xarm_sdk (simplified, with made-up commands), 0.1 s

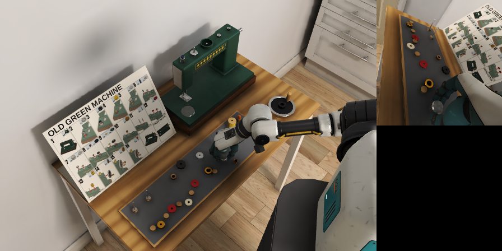R 317 -368 52, 0 0 -100, 94 33 0, 19, tips 15 30 124, 24 63 126, 6 65 125, -10 40 62, -21 40 55. Base. Camera 261 391 1222, 15 -59 -80, -97 -24 0
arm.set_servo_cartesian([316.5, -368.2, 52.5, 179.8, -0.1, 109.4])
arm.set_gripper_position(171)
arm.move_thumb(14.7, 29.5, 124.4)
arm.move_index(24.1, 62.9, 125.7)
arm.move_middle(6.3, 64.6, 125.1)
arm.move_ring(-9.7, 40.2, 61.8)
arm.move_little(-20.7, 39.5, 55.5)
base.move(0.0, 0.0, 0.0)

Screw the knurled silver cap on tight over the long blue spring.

arm.set_servo_cartesian([339.5, -398.9, 74.9, 179.9, -0.2, 109.4])
arm.set_gripper_position(39)
arm.move_thumb(16.6, 41.8, 121.3)
arm.move_index(22.5, 55.3, 123.1)
arm.move_middle(6.2, 60.8, 124.0)
arm.move_ring(-9.7, 40.2, 58.8)
arm.move_little(-20.8, 39.5, 54.1)
base.move(-0.2, 0.1, 0.0)
